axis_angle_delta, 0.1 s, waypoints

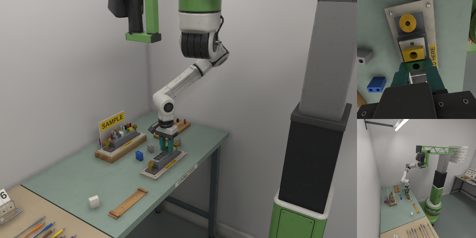R 539 -93 870, 0 0 -100, -100 2 0, 34. Base. Camera -170 939 1614, 48 -77 -43, -85 -53 -1

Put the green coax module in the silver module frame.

position: 0.0 -0.1 -0.1; rotation: 0.50 -0.87 0.00 0.1; gripper: 4.1
base: 0.0 0.0 0.0
